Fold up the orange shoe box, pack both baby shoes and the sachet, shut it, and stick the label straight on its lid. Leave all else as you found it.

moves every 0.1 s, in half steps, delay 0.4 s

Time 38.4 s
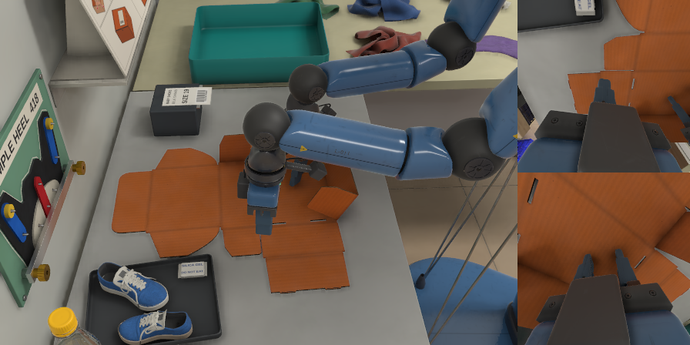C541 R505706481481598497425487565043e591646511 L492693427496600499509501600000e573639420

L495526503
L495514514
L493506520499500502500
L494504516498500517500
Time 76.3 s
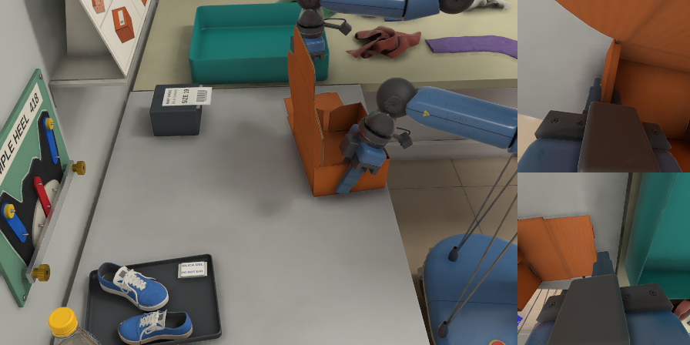C541 R524701567500600500478500598000e602636555 L533705469459591493485500599013e631652445

R501504479499500502500
R500502484498500515500
R498500494495500530500
R499498496493500537500
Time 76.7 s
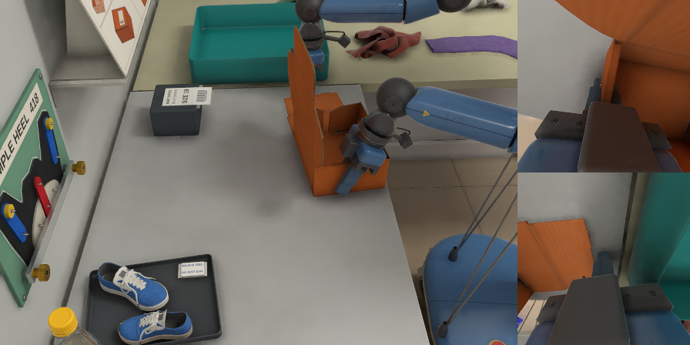C541 R523708568500600500479500598000e601635555 L533705469459591493485500599013e631652445

R501496496493502535500
R501496498493514520500
R503490495489526507510
R501462489481520497509
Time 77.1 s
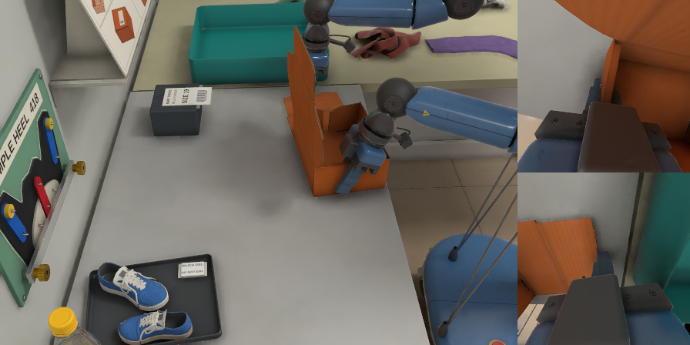C541 R524708565492600499479499598000e609640554 L533705469459591493485500599013e631652445

R501436481471506493523
R503426470464500491500
R505430464462498489535
R505438457462498489500
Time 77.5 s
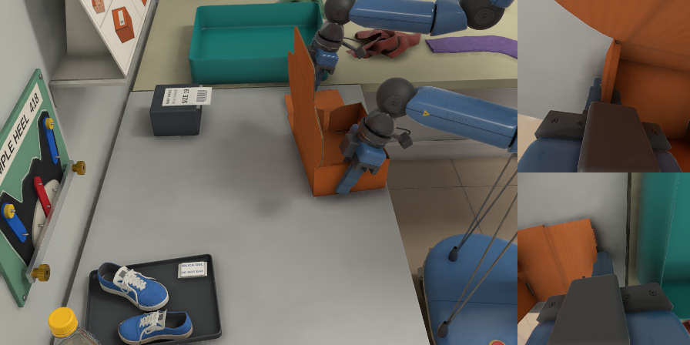C541 R524706565471596496490501599000e619646553 L533705470459591493485500599013e631652445

R504446451464498489540
R506454443471496491537
R507462438478494493536
R507472434487494497500
